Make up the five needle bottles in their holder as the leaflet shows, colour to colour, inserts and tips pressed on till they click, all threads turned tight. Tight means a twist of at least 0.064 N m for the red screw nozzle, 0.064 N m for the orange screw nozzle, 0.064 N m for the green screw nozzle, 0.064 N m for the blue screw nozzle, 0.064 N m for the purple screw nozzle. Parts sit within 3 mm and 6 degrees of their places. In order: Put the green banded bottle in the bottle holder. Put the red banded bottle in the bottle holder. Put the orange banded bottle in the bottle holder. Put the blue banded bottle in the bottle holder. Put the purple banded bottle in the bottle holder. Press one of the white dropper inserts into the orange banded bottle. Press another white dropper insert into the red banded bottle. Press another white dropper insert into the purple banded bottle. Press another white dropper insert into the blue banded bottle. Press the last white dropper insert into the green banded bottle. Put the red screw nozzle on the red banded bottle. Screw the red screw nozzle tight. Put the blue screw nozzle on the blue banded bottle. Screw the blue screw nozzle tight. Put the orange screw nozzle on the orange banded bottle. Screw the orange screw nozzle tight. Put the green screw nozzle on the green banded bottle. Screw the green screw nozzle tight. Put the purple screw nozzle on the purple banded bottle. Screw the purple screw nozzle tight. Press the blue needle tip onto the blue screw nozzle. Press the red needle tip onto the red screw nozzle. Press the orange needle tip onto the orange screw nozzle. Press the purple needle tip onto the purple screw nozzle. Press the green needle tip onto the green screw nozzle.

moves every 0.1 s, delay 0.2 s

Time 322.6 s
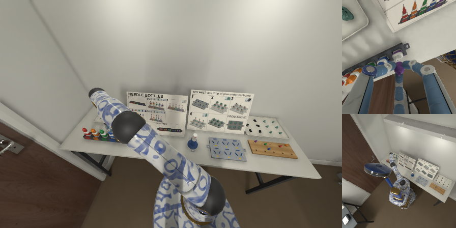C547 R414642360502600500548499412017t500484646i515507646m485509646e469566303

Rm507494496
hold
hold
hold
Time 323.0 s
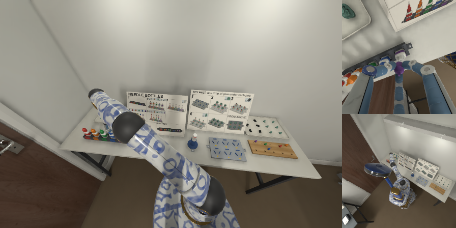C547 R412643361501600500548499412017t500484646i515507646m485508646e468569304

R503506498
R504513497500500501500
R503515498
R501514500
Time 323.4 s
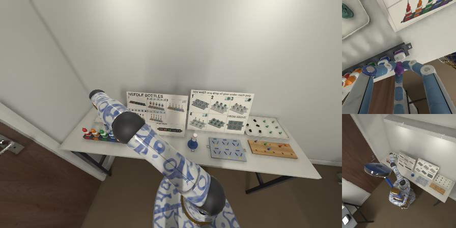C547 R413645360500600500548500412017t500484647i515507646m485508646e468568304

R501511500
R500507500
R500505500
R500505500500504500500
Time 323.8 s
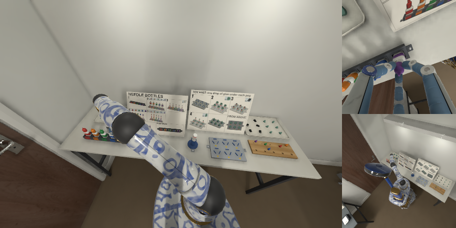C547 R414651360500600500549500413017t500484647i515507646m485508646e468569304

R501503500500525500500
R501502500500547499500e493504491
R500502500500556498500
R500502499500557498500
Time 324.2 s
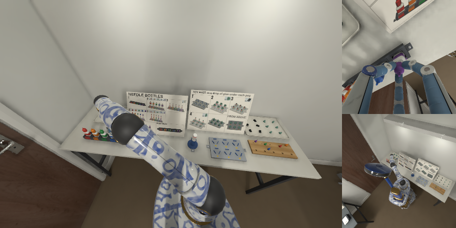C547 R414652360499600500524500403017t500484646i515507646m485508646e467569304

R501502499500558499500
R501502500500558499500e492506491
R500502500500558499500
R500502500500558499500i492497496
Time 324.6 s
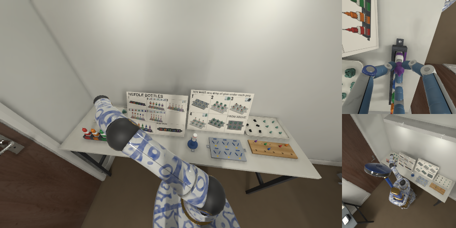C547 R414652360499600500440500420017t500484646i515507646m485508646e464571300

R500502499499558499500e492509493
R500502499499558499500
R500502500500558499500
R500502500500558499500e492509493
